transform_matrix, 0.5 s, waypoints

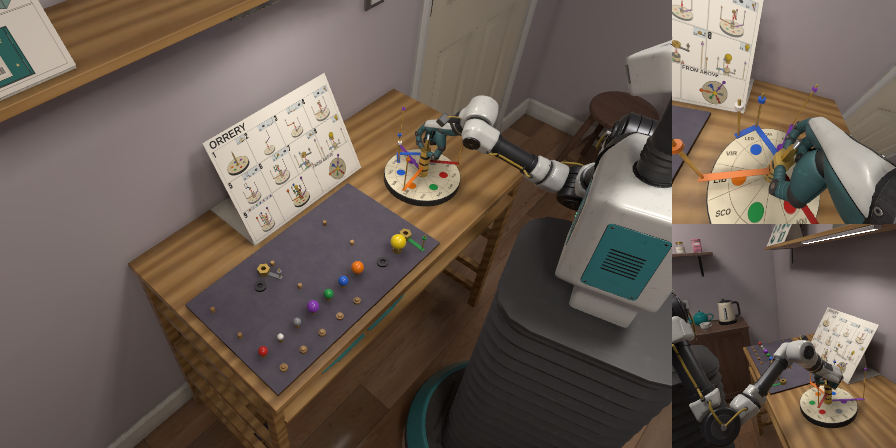R 479 -357 900, 16 24 -96, 83 -56 0, 12, tips 19 28 107, 20 65 108, 6 45 63, -10 43 56, -22 41 51. Base. Camera 152 788 1902, 31 -59 -75, -88 -47 0
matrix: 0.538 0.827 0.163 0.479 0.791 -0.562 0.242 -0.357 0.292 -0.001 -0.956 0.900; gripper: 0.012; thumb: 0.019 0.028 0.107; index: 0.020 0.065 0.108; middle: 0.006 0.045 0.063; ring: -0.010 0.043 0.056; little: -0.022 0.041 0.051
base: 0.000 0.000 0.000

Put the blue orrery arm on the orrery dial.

matrix: 0.538 0.828 0.161 0.478 0.791 -0.561 0.243 -0.357 0.292 -0.003 -0.956 0.900; gripper: 0.022; thumb: 0.018 0.021 0.107; index: 0.018 0.073 0.108; middle: 0.006 0.044 0.068; ring: -0.010 0.041 0.058; little: -0.022 0.040 0.054
base: 0.000 0.000 -0.001
